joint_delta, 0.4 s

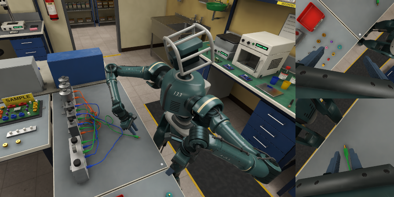R joints 89 44 -111 118 109 -58 -69, 303 -87 62, -34 36 -87, 75 66 -2, 27. L joints 82 83 -51 122 114 -103 -24, 332 316 292, 9 -24 -97, -93 -36 1, 110. Torso joints 456. Base. Camera 663 571 940, -44 -65 -62, -84 54 3

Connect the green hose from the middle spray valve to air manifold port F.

R471492489490470524498496 B500500500
